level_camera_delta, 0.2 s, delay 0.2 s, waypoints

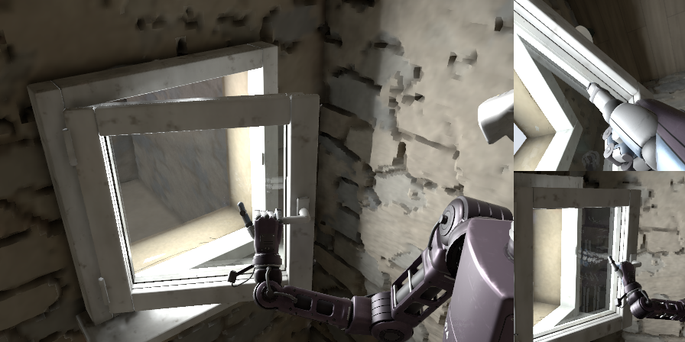R -12 599 925, -12 -12 99, 14 -99 -10, 0, tips 59 78 66, 17 29 50, 3 32 44, -10 32 45, -24 38 58. Camera 1898, -1 47 88, 100 2 0

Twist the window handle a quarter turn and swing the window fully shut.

R498493520494504503500t494503501i501506500m501505501r500501498l500500499
